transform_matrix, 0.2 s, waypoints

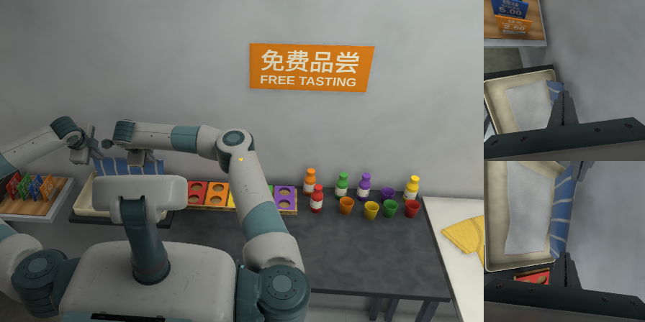R 716 216 144, 57 0 -82, 82 0 57, 2. L 718 400 144, 57 -1 -82, 82 -1 57, 2. Base. Camera -409 -211 1076, 77 7 -63, 8 -100 -1
right matrix: 0.006 0.819 0.574 0.716 1.000 -0.004 -0.005 0.216 -0.001 0.574 -0.819 0.144; gripper: 0.002
left matrix: 0.011 0.819 0.573 0.718 1.000 -0.008 -0.006 0.400 0.000 0.573 -0.819 0.144; gripper: 0.002
base: 0.000 0.000 0.000

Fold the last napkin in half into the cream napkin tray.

right matrix: 0.006 0.818 0.575 0.712 1.000 -0.004 -0.004 0.216 -0.001 0.575 -0.818 0.126; gripper: 0.000
left matrix: 0.010 0.819 0.574 0.715 1.000 -0.008 -0.006 0.400 0.000 0.574 -0.819 0.125; gripper: 0.004
